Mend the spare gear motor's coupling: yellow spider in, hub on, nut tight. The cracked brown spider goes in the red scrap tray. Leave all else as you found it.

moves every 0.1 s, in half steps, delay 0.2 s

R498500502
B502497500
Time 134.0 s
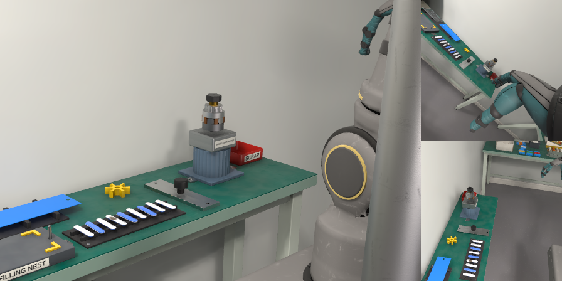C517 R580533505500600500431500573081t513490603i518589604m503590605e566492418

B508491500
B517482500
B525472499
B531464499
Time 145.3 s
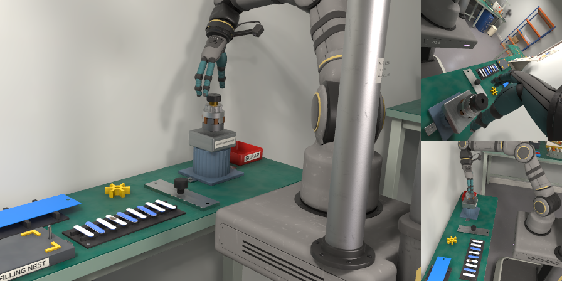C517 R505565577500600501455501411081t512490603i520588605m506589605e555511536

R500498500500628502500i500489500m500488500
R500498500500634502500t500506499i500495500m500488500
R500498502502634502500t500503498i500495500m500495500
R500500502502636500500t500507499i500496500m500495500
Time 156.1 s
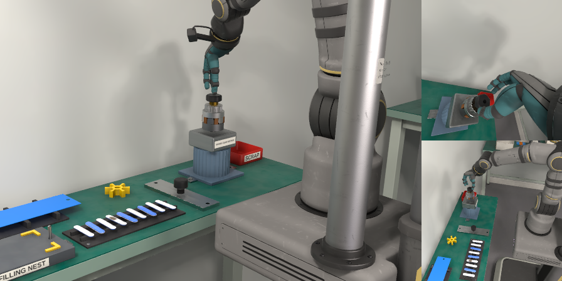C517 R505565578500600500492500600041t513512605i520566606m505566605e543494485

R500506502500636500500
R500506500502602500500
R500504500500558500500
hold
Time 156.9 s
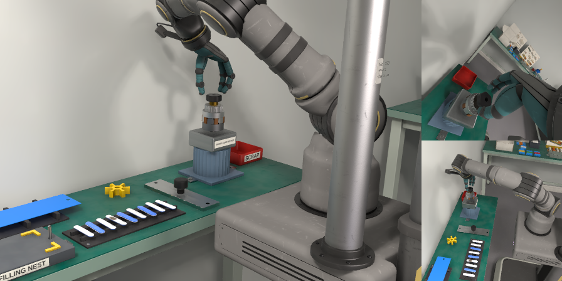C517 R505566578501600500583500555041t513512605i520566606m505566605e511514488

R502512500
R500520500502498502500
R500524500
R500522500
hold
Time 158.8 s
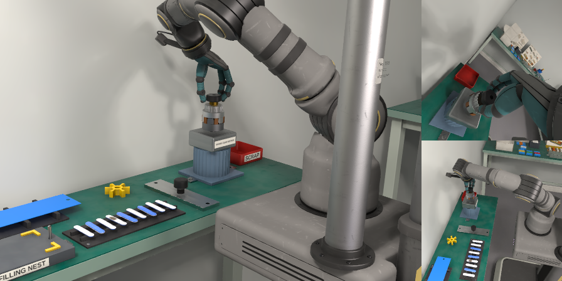C517 R505571578500600501583500556033t513517605i520562606m505563606e510515487

Rt500500499i500497499
Rt501511497i499490498m500494498
Rt502520494i498486497m500489497
Rt502521494i498486497m500489497
R500498500498496500500t502525491i498485496m500488496
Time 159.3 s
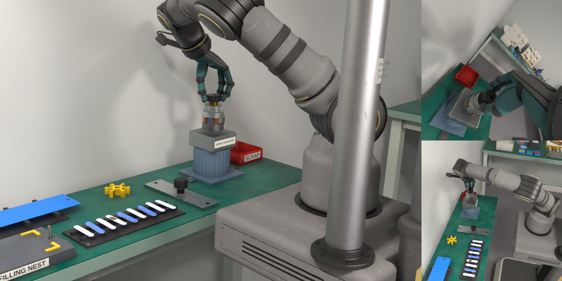C517 R505571578500600501583500556029t513520604i521560606m505564605e510515487

R500498500498488500500t503529488i498483494m500486495
R500498500500480500500t503529488
R500498500500476500500t503531487i497481494m499484494
R500498500500474500500t503533485i496481494m499483494
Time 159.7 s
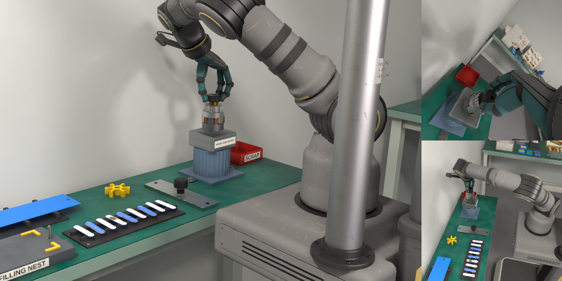C517 R505571578500600500581500559025t513522604i521558605m505562605e511514487

R500498500500474500500
R502498500500472500500t504536482i496479493m500481493
R502498500500472500500t504539479i497476491m500479492
R502498500500472500500
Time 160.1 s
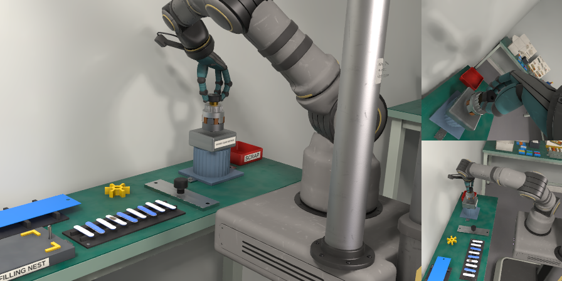C517 R505571578500600500571500570025t514523604i520558605m504562605e513512485

R500500500500474500500
R500498502500474500500i495479491m500479491
R502500502500474500500
R502500502500472500500
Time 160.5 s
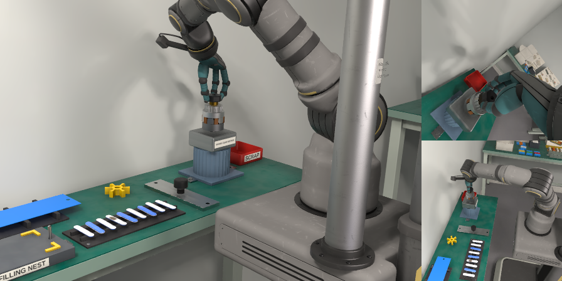C517 R505571578500600500559500581023t513523604i523555605m505562605e517509483

R502498500500472500500
R502498502500472500500
R502498502500474500500
R502498502500462500500e548468505
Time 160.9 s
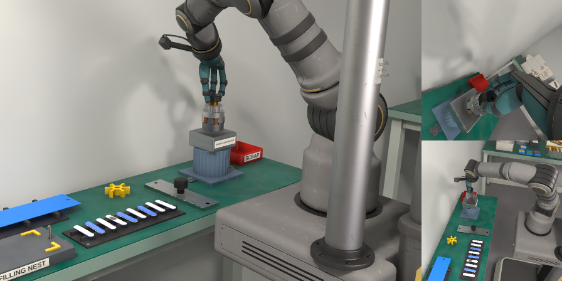C517 R505571578500600500545500589023t513523604i521556605m504562605e521505482

R502498502500430500500
R502498502500402500500
R502496502500388500500t505540478i496480492
R500498502500390500500
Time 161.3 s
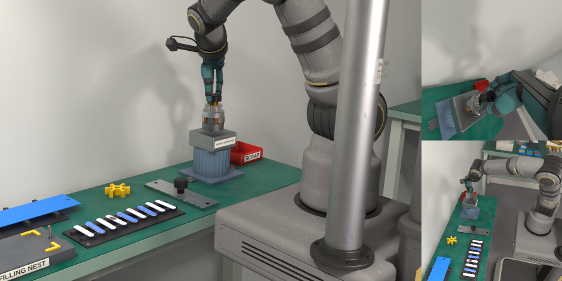C517 R505571578500600500525500597023t513522604i521555605m504561605e529500482

R500500504500398500500
R500502504500406500500
R500500506500408500500
R500500506500400500500
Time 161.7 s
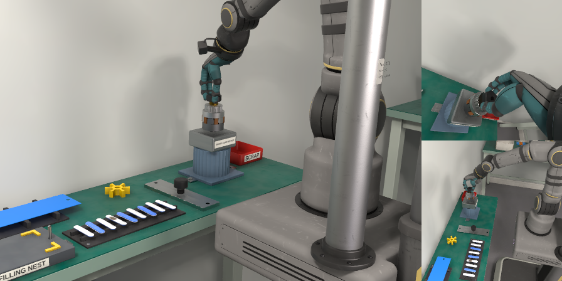C517 R505571577500600500463500593023t513522604i521556605m504561605e552492491

R498500506500386502500
R498500506500376502500
R496500506500370504500e566536619
R496500506500370504500m500482492
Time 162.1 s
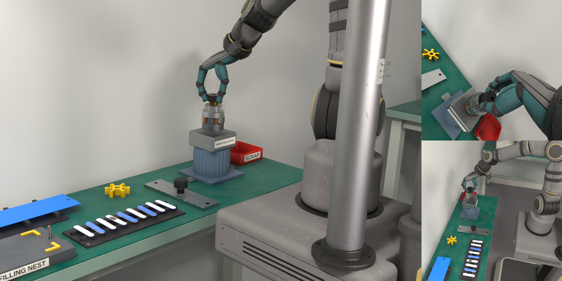C517 R505571577502600500413502550023t514522604i521555605m504560604e559492500

R496498504500370502500
R496500504500370502500
R496500504500370502500t501542477m501484493
R494500504498370502500
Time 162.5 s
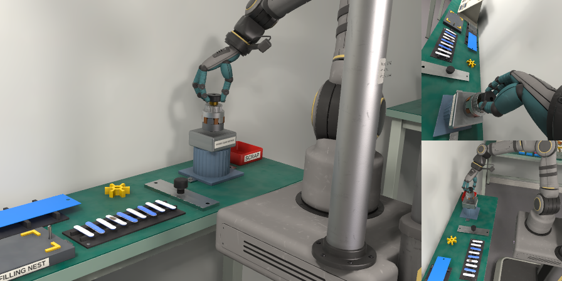C517 R506571577501600500401501486023t516521605i520555605m504558604e568499520

R494500504498376500500
R494500504498408500500
R492500502t498541477
hold
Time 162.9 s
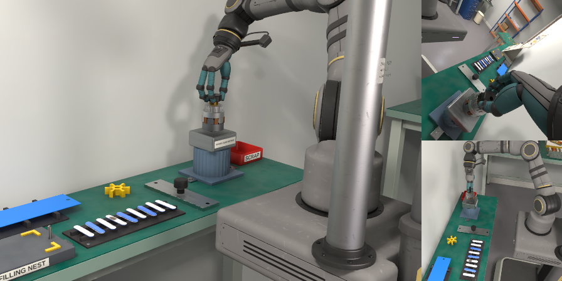C517 R507571577500600500444500417023t518521604i521555605m504558604e565512537

hold
hold
R496500500500500500500
Rt497541478
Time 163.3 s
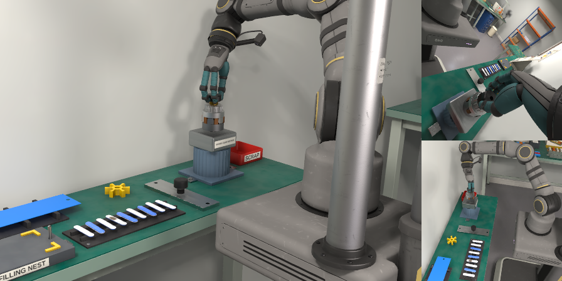C517 R507571577501600500456500410023t517522604i521556605m504559604e562516541

hold
hold
hold
hold
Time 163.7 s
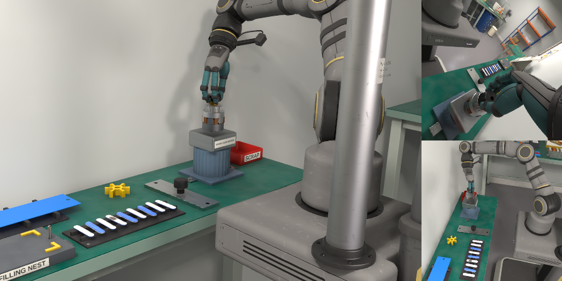C517 R507571577501600500455500410023t515522604i521556605m504560604e562516541

R490500500t500534484i497484494m501484494
R486500498t499514496i499494498m501494498
R486500498500504502500t500499500i500501500m499500500
R488498498500514502500m499501500
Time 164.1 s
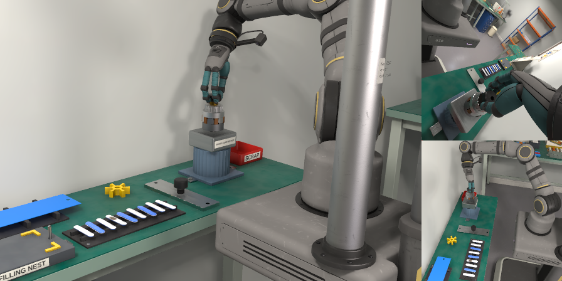C517 R507571578501600500455500411024t513522604i521556605m504561604e562516541

R490498500500540502500t499500499i499502500m499503500
R492498500500568500500t499501499i499502500m500503500
R494498498500600500500t498498499i500505500m500506500
R496498498500622500500t498495500i500507500m501506501
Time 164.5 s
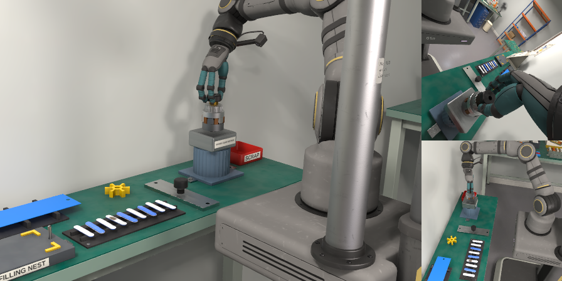C517 R506571577500600500444500417031t515516604i521558605m504562604e563514539

R498498498500636502500t498497500i499505500m501504501
R500498500500642502500m501500500
R500498502500644502500m501497500
R500500504500642500500t500502500
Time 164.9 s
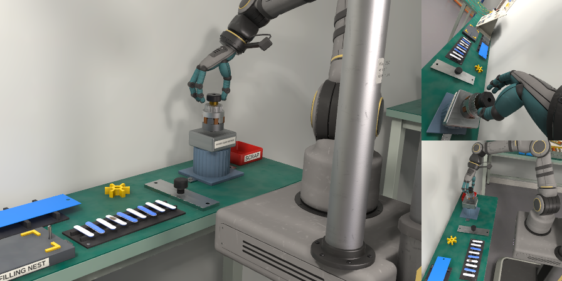C517 R505570577500600500404500472043t512511604i520565605m505568605e568503526

R500500504500632500500
R502500504502622500500t501502500
R500498502502610500500
R500498502502602502500
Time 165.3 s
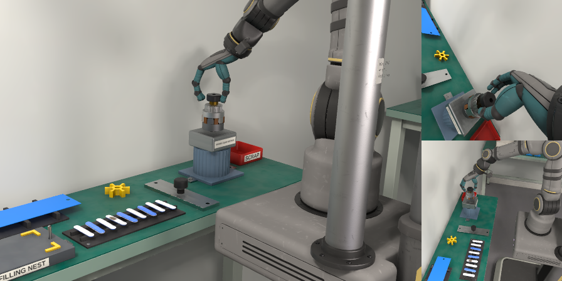C517 R505571577501600499410501543040t512512604i520565605m506565605e561493505

R496496502502594502500e459500455
R496494504502598502500
R498496506502614500500e373528435
R500502506502630500500
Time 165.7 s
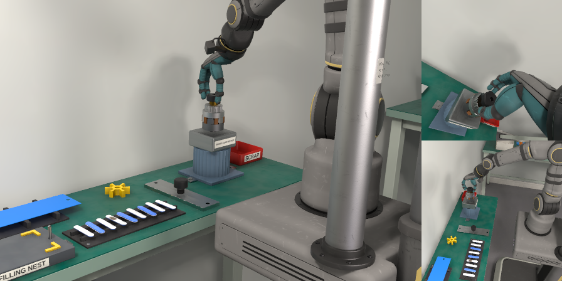C517 R505570577500600500457500590039t513513604i520565605m506565605e555492494

R500508502500640500500
R500510502500642500500
R500506502500642500500
R500504500500624500500e397588542
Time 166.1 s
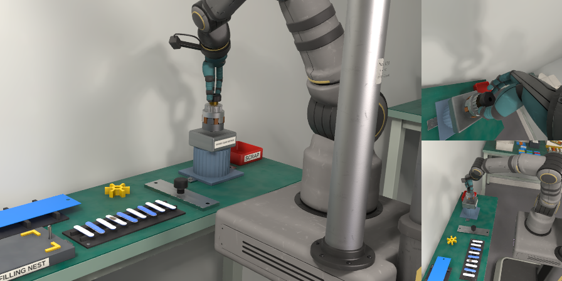C517 R505570578500600500530500595039t513513604i520565605m506565605e531499483

R498504500500582500500
hold
hold
hold
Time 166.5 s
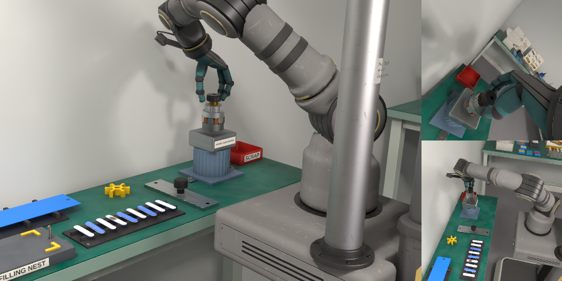C517 R505571578500600501582500558039t513513604i520565605m506565605e511514486

hold
Rt500504500i500496500m500495500
Rt500505500i500495500
R502498500500498500500m499500500
Rt500504500i500498500
R500500500500492500500t500503500i500501500m500501499
